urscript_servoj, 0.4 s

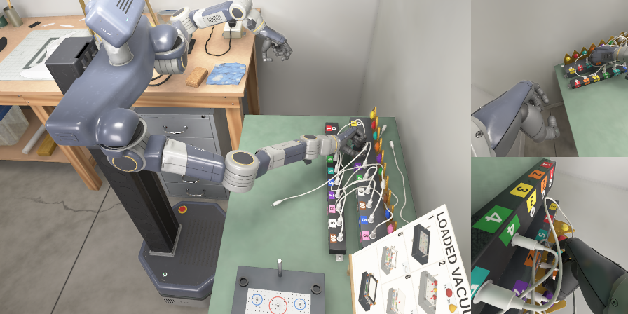R joints -3 74 -106 38 -15 -15 41, 765 71 85, 89 -17 -42, 21 97 6, 1, tips 17 34 106, 22 56 109, 7 45 62, -10 43 56, -22 42 51. L joints 91 87 -69 110 87 -72 35, 441 350 259, 5 -25 -97, -98 -17 0, 17, tips 17 -24 106, 17 -69 108, 6 -43 74, -10 -41 66, -22 -40 59. Torso joints 553. Base. Camera 521 -798 1032, -17 65 -74, 99 13 -11
servoj([-0.0606, 1.2887, -1.8447, 0.6547, -0.2642, -0.2541, 0.7135]) # right
rq_move(252) # right
set_thumb([0.017, 0.034, 0.106]) # right
set_index([0.022, 0.056, 0.109]) # right
set_middle([0.007, 0.045, 0.062]) # right
set_ring([-0.010, 0.043, 0.056]) # right
set_little([-0.022, 0.042, 0.051]) # right
servoj([1.5846, 1.5163, -1.1964, 1.9267, 1.5203, -1.2609, 0.6045]) # left
rq_move(210) # left
set_thumb([0.017, -0.024, 0.106]) # left
set_index([0.017, -0.069, 0.108]) # left
set_middle([0.006, -0.043, 0.074]) # left
set_ring([-0.010, -0.041, 0.066]) # left
set_little([-0.022, -0.040, 0.059]) # left
set_torso([0.553])
set_base([0.000, 0.000, 0.0000])

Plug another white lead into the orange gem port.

servoj([-0.0656, 1.2493, -1.8046, 0.6339, -0.3357, -0.2501, 0.7332]) # right
rq_move(255) # right
set_thumb([0.020, 0.054, 0.094]) # right
set_index([0.023, 0.036, 0.095]) # right
set_ring([-0.010, 0.043, 0.055]) # right
set_little([-0.021, 0.041, 0.051]) # right
servoj([1.5824, 1.5168, -1.1971, 1.9242, 1.5201, -1.2608, 0.6042]) # left
set_index([0.017, -0.070, 0.107]) # left
set_middle([0.007, -0.043, 0.074]) # left
set_ring([-0.010, -0.041, 0.065]) # left
